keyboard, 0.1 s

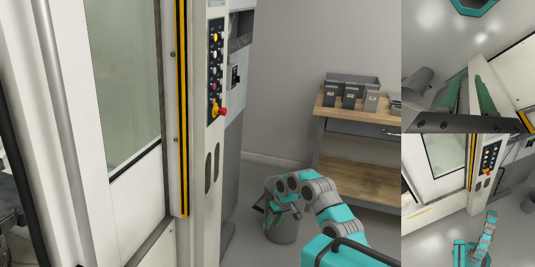R 287 843 969, -14 97 21, -91 -5 -41, 32. Camera 1629, 0 41 91, 100 0 0

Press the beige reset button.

> a7 r17 w4 i3 q1 j2 x31
